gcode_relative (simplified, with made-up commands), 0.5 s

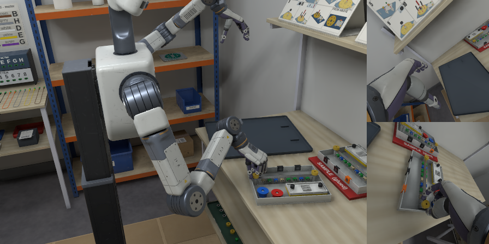R 468 -149 51, -1 -1 -100, 83 -56 -1, 5, tips 0 32 124, 31 59 125, 6 45 69, -10 42 62, -21 40 56. L 551 297 464, 0 0 -100, -100 0 0, 96, tips 15 12 123, 21 -106 124, 4 -106 125, -13 -107 122, -28 -104 102. Base. Camera -9 -1138 814, 19 88 -44, 97 -23 -6

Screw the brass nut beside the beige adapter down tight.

T1 G91 G1 X0.0 Y0.0 Z0.0 A0.0 B0.0 C0.0 S0.0
T1 M100 (thumb) 10.5 5.1 -0.4
T1 M100 (index) -5.3 -6.5 -1.5
